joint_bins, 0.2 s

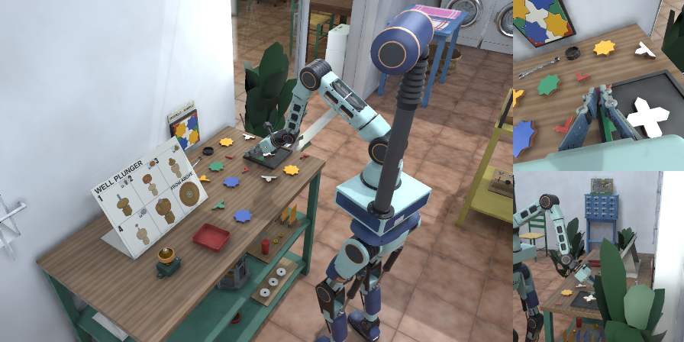R joints -15 55 -9 110 160 37 17, 672 130 44, 73 25 -64, 31 -95 -1, 9. Torso joints 441. Base. Camera -627 1073 1153, 64 -48 -61, -60 -80 0

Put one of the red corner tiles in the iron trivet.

128 130 128 127 128 129 128 0 128 128 128 128
